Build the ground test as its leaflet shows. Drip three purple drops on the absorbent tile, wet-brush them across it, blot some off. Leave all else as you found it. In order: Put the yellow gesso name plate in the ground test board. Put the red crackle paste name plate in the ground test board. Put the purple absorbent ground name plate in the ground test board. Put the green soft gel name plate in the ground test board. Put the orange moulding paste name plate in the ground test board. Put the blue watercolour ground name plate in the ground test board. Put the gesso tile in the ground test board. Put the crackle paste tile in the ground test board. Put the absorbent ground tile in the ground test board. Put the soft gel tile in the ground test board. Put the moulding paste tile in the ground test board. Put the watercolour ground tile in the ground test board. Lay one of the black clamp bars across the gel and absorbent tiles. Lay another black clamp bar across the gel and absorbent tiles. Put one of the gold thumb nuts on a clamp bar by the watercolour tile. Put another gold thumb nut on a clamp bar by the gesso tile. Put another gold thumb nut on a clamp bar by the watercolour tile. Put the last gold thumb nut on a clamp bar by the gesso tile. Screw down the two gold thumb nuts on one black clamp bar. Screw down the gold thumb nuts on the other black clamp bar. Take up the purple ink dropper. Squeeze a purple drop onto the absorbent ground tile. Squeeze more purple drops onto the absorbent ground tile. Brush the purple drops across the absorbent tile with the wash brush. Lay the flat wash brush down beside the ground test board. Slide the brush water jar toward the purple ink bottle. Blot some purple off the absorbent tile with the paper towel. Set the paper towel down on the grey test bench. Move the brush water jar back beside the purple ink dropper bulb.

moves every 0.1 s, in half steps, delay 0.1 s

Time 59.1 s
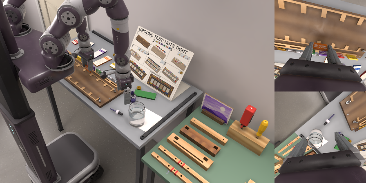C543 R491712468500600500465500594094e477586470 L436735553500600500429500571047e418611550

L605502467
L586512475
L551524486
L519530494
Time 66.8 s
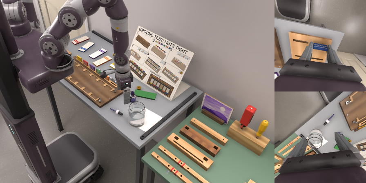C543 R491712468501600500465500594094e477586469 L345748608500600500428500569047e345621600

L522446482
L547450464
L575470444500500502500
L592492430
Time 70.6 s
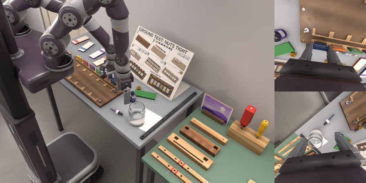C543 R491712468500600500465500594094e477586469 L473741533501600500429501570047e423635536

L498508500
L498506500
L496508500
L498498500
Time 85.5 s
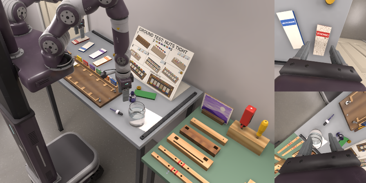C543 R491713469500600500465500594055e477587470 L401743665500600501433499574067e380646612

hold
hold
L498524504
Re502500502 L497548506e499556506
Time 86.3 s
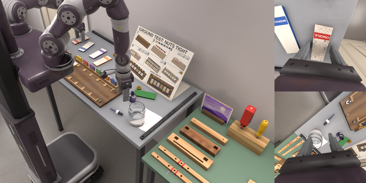C543 R491713469500600500465500594055e478586470 L400753667500600500432500574067e380656613

L498498498500500500460
L498498498502500500460
L500498498502500500490
L500496498500500500490
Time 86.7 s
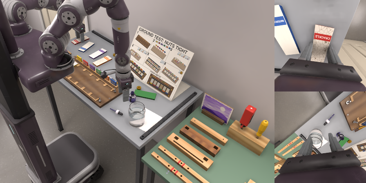C543 R491713468500600500465500594055e478586470 L400754666500600501432499574049e380657613

L498478498500500500490
L498458496
L500446472
L503448438
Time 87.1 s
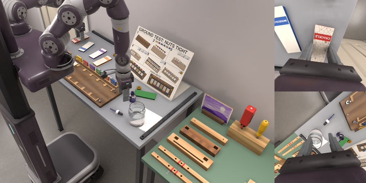C543 R491713469500600500465500594055e478586470 L401750666500600501432499574049e380652613

L504460406498500500500
L506476384
L507484378
L509484376498498500500
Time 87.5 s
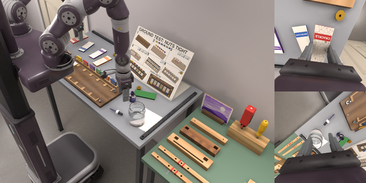C543 R491713468500600500465500594055e478587470 L402742649500600502432499574049e383631608

L507484376
L507482376
L509478378496498500500
L509478378496496500500
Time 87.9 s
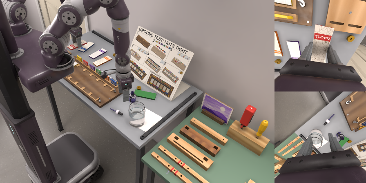C543 R491713468500600500465500594055e478587470 L404739623500600502432499573049e388618598

L507482378498496502500
L507486378
L507490376498498500500
Re502500500 L507494376e521488420
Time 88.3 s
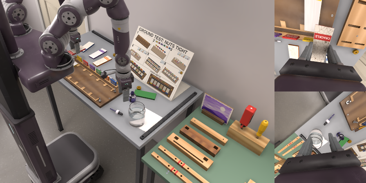C543 R491713468500600500465500594055e478587470 L406735598500600501430499572049e394610585

L505500378498498500500e521496416
Re500500500 L504508384e540502427
L502528410e555524449
L501548442e549546468
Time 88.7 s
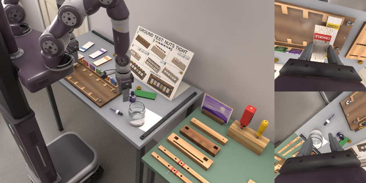C543 R491713468500600500465500594055e478587470 L408735572500600500429500571049e401609568

L502548472
L499538492
L498520500
hold
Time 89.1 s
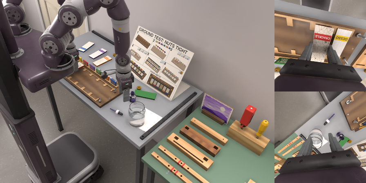C543 R491713468500600500465500594055e478586470 L408745564500600500429500571049e408619564

hold
hold
hold
hold
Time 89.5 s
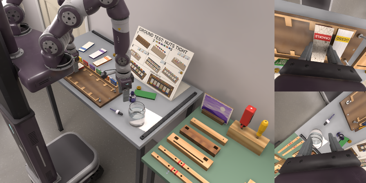C543 R491713468500600500465500594055e478587470 L408745564500600500429500571049e408619564

L496500500
hold
hold
L498498500
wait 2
L496498502
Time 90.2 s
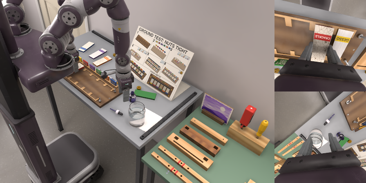C543 R491713468500600500465500594055e478587470 L408746564500600500429500571049e408619564

hold
L496500502
hold
hold
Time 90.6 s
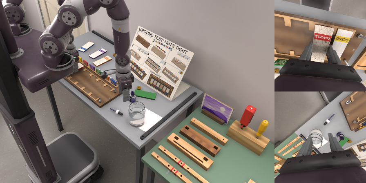C543 R491713468500600500465500594055e478586470 L408746564500600500429500571049e408619564

L498498500
L498500500
L498504500
L498510500500498498500
L500510500
L498510500
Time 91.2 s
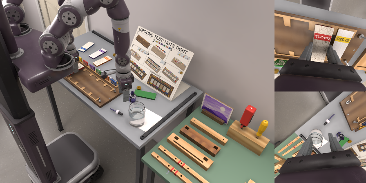C543 R491713468500600500465500594055e478587470 L408747564500600500429500570049e409621564

L498508500
L498508500
L498508500
L498498500
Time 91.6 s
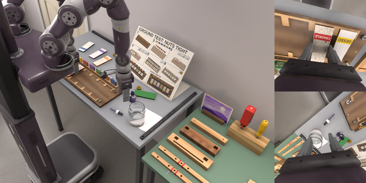C543 R491713468500600500465500594055e478586470 L408749564501600500429500570049e409622564

hold
hold
hold
hold
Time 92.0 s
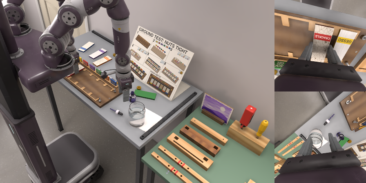C543 R491713468500600500465500594055e478586470 L408749564501600500429500570049e409622565

hold
L496498500
L496500500
L496502500
hold
L496502500
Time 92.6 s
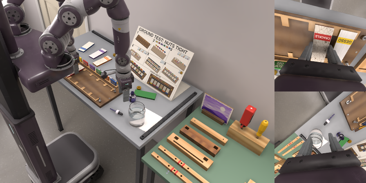C543 R491713468500600500465500594055e478587470 L408749564501600500429500570049e409622564

L496502498
L496502498
hold
L496502500
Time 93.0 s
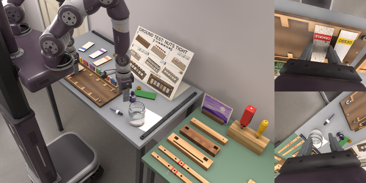C543 R491713468500600500465500594055e478586470 L408750564500600500429500570049e409623564

hold
hold
hold
L498498500500500500510
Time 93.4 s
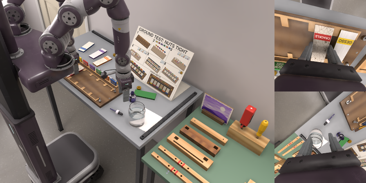C543 R491713468500600500465500594055e478586470 L408750564500600500429500570049e409623565

L498498500500500500506
hold
L498500500
L498490500
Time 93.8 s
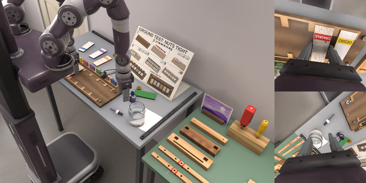C543 R491713468500600500465500594055e478586470 L408750564500600500429500570055e409623565

L496470500
L503450512
L511438531
Re500502500 L527448559500498500503e487450535
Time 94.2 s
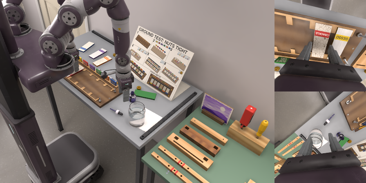C543 R491713468500600500465500594055e478586470 L409742565500600500429500570055e407617565

L541472586
Re500500498 L549490605500498500500e493502558
L552496613500496500500
L554498613500494498506
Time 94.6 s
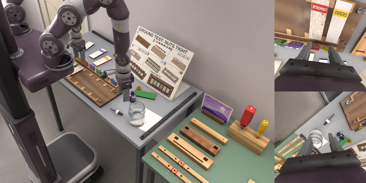C543 R491713468500600500465500594055e478586470 L418737584500600500428500569058e406611574

L553504611502494498500
L553508607502494500500
L557508605
L556508597502498500504
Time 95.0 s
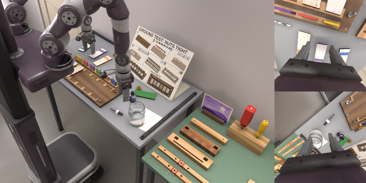C543 R491713468500600500465500594055e478586470 L430738606500600499425500566064e405618585

L549512583
L533518557
L516526527
L503522508
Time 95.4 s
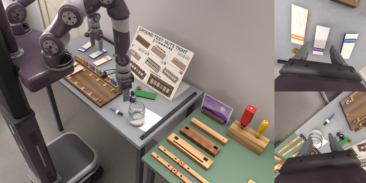C543 R491713469500600500465500594055e478586470 L439742621500600500424500565068e407629592

L498510502
L498502502502500498500
hold
hold
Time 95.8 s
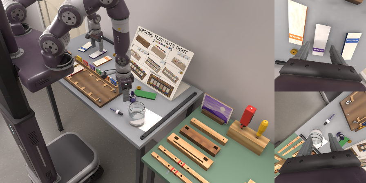C543 R491713468500600500465500594055e478586470 L439744622500600501424500565068e407632592

hold
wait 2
L498522500
L498544500
L498548500
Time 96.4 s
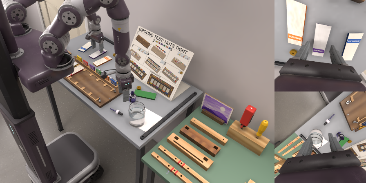C543 R491713468500600500465500594055e478586470 L439747622500600501424500565068e407634592

L498538500
L498520500
L498506498500500500460
L498498500500500500460
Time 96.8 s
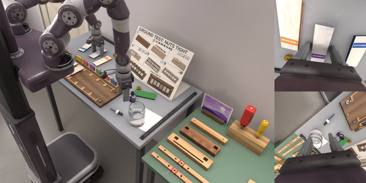C543 R491713468500600500465500594055e478586470 L440754622500600501424500565067e408642593

L498498500500500500460
L498498500500500498490
L498496500500500498490
L496476500500500500490
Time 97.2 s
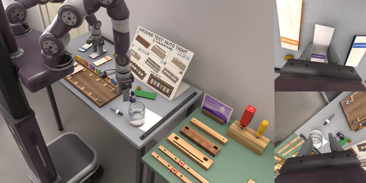C543 R491713468500600500465500594055e478586470 L440754622501600500424500565049e408642593

L494454495500504500500
L490440481500522500500
L481440464500544500500
L474450450500562502500
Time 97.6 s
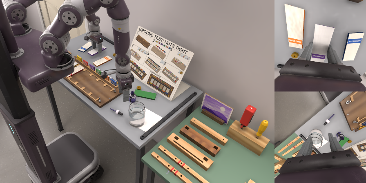C543 R491713468500600500465500594055e478586470 L438745619501600501432500573049e407633592

L469460441498572502500
L467468439498576502500
L469472437498578502500
L471476437500578502500
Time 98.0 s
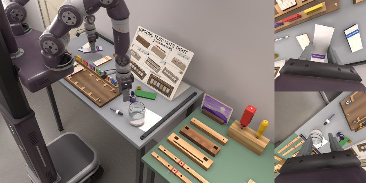C543 R491713468500600500465500594055e478586470 L432737607501600501478499598049e406620586

L473480439500578500500
L475486440498578500500
L479492440498578502500
L481498442500578502500
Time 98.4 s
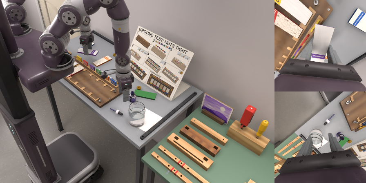C543 R491713468500600500465500594055e478586470 L427733594501600501535499594049e405612580

L485502442500578500500
L487506443498578500500
L487508445498578500500
L489508445500576500500
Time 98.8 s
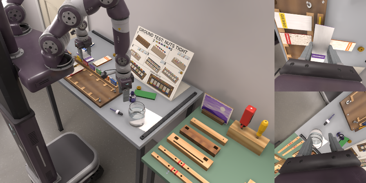C543 R491713468500600500465500594055e478586470 L425734582500600501581500559049e407610573

L489506445500576500500
L489504445498576500500e509500467
L489500443498576500500e505498464
Re500500500 L489496443498576500500e496496455
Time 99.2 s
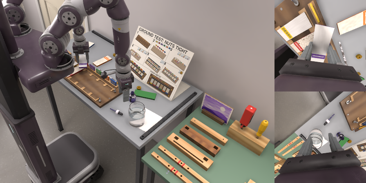C543 R491713468500600500465500594055e478587470 L423736570500600501600500506049e410610566

Re504500500 L489492443500576500500e486494453
L489490443500576500500e488490453
L491494445498574500500e500496458
L490522455498560500500e519518469
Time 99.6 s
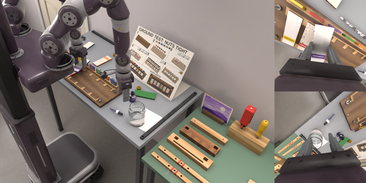C543 R491713468500600500465500594055e478586470 L421734558500600501587500451049e408609555

Re502500500 L491550469498542500500e522546480
Re502498500 L495554484500522498500e511552489
Re502498500 L497542494e505542494
L498522500e504522500
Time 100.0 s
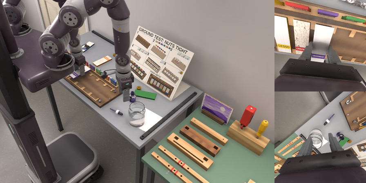C543 R491713468500600500465500594055e479586470 L420745552500600500571500430049e411618550

Le500508500
L498498500500500500500
hold
hold
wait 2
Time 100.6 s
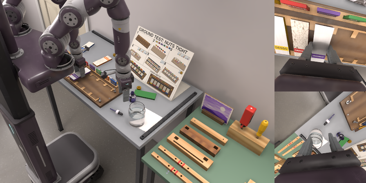C543 R491713468500600500465500594055e479586470 L420746552500600500571500430049e411619550

L498500502
L498506502
L498510500
L498510500
L498508500
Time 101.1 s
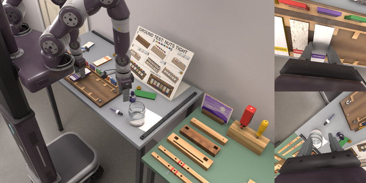C543 R491713468500600500465500594055e479586470 L420747552500600500571500430049e411621551

L498508500
L498508500
L498508500
L498498500
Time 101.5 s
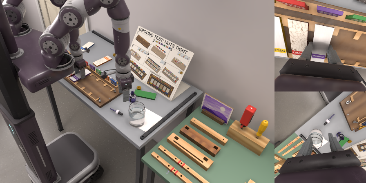C543 R491713468500600500465500594055e479586470 L420749552501600500571499430049e411623550

hold
hold
hold
hold
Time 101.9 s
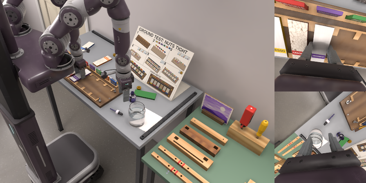C543 R491713468500600500465500594055e479586470 L420749552500600500571500430049e411622550

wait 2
L498500502
hold
L498502500
L496502500
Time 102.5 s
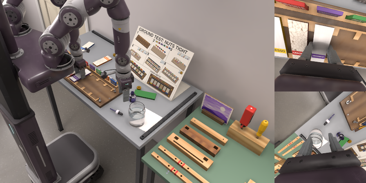C543 R491713468500600500465500594055e479586470 L420749552501600500571500430049e411623551

L496502502
hold
hold
hold
